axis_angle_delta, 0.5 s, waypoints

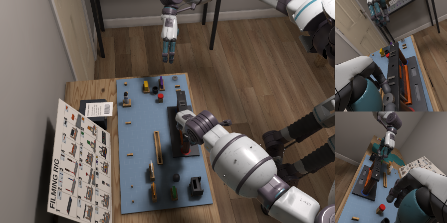R 667 -296 185, 6 20 -98, 28 94 21, 48, tips 21 24 153, 33 93 155, 9 93 155. L 653 102 133, -1 0 -100, -32 95 0, 10, tips 24 -36 133, 26 -78 135, 9 -56 78. Base. Camera 828 760 1167, -9 -60 -79, -99 13 1

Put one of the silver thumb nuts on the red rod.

right position: 0.0 0.0 0.0; gripper: 4.9; thumb: 0.0 0.0 0.0; index: 0.0 0.0 0.0; middle: 0.0 0.0 0.0
left position: -0.1 -0.1 -0.1; rotation: 0.00 0.01 -1.00 24.2; thumb: 0.0 0.0 -0.1; index: 0.0 -0.1 0.0; middle: 0.0 0.1 0.1
base: 0.0 0.0 0.0
